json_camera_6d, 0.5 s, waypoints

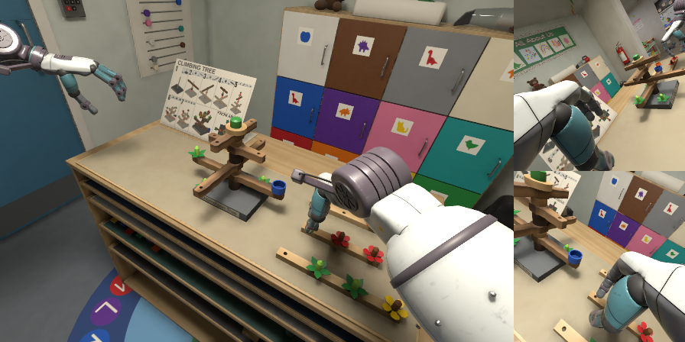R 130 112 607, -22 75 62, 31 -55 78, 15, tips 22 33 153, 23 82 155, 9 54 93. L -460 -213 790, 34 67 66, -88 47 -2, 74, tips 22 -11 153, 34 -105 155, 9 -105 155. Base. Camera 572, 7 -80 -59
{"right": {"position": [0.130, 0.112, 0.607], "rotation": [-0.926, -0.363, 0.108, 0.305, -0.548, 0.779], "gripper": 0.015, "thumb": [0.022, 0.033, 0.153], "index": [0.023, 0.082, 0.155], "middle": [0.009, 0.054, 0.093]}, "left": {"position": [-0.460, -0.213, 0.790], "rotation": [0.326, 0.579, -0.747, -0.884, 0.468, -0.023], "gripper": 0.074, "thumb": [0.022, -0.011, 0.153], "index": [0.034, -0.105, 0.155], "middle": [0.009, -0.105, 0.155]}, "base": [0.000, 0.000, 0.000]}

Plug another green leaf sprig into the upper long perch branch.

{"right": {"position": [0.163, 0.172, 0.567], "rotation": [-0.937, -0.343, -0.069, 0.150, -0.573, 0.806], "gripper": 0.012, "thumb": [0.022, 0.035, 0.153], "index": [0.023, 0.081, 0.155], "middle": [0.008, 0.054, 0.093]}, "left": {"position": [-0.461, -0.213, 0.790], "rotation": [0.326, 0.580, -0.747, -0.884, 0.467, -0.024], "gripper": 0.074, "thumb": [0.021, -0.011, 0.153], "index": [0.034, -0.105, 0.155], "middle": [0.010, -0.104, 0.155]}, "base": [0.000, 0.000, 0.000]}
